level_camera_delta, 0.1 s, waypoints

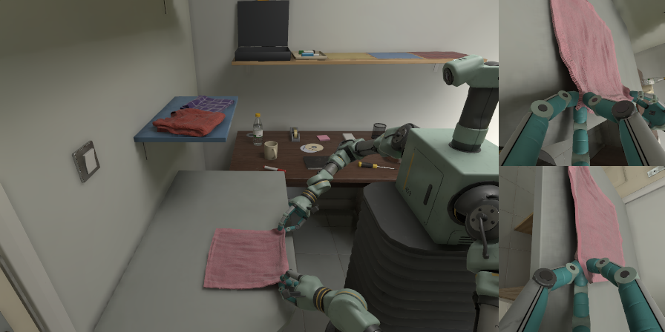R 114 732 838, -66 45 -60, -75 -45 48, 1, tips 0 -5 148, 10 9 148, -7 2 149. L 97 732 598, -53 46 72, -27 -89 37, 4, tips 0 10 148, 9 -4 148, -7 -7 147. Base. Camera 1543, -1 48 88, 100 2 0

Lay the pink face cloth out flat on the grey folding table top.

R502502500500500500516t500518489i477484484m526487482 L502502500499499500508t500480489i477512484m520515485 B500500500
